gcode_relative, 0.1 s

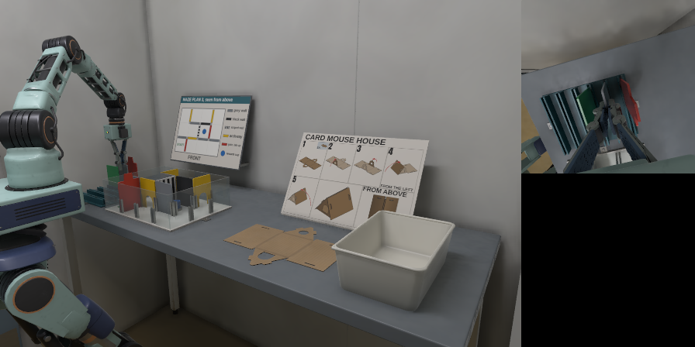R 500 360 106, 0 0 -100, 100 0 0, 3. Base. Camera -366 -1081 427, 77 60 -23, 61 -79 -2

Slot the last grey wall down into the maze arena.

G91 G1 X0.0 Y0.0 Z9.8 A0.0 B0.0 C0.0 S0.0
